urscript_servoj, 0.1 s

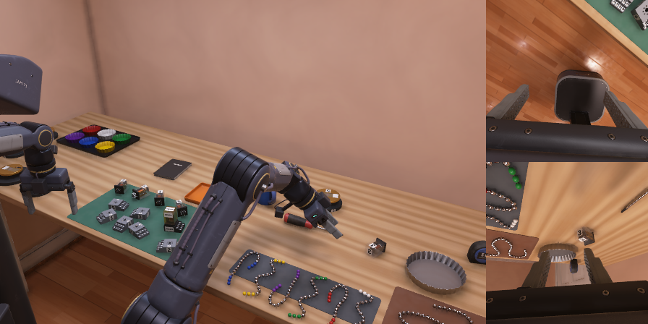R joints 25 29 -6 80 -67 55 -86, 463 -626 129, 0 -68 -73, 100 1 -1, 49. L joints -16 20 -1 91 -20 75 22, 453 166 193, 0 0 -100, 0 -100 0, 110. Torso joints 416. Base. Camera -512 -384 845, 89 2 -46, 2 -100 0
servoj([0.4312, 0.5021, -0.1015, 1.4017, -1.1648, 0.9536, -1.4973]) # right
rq_move(142) # right
servoj([-0.2874, 0.3504, -0.0111, 1.5878, -0.3436, 1.3175, 0.3829]) # left
rq_move(0) # left
set_torso([0.416])
set_base([0.000, 0.000, 0.0000])

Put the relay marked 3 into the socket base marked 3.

servoj([0.4908, 0.5244, -0.1378, 1.4179, -1.2914, 0.7447, -1.5110]) # right
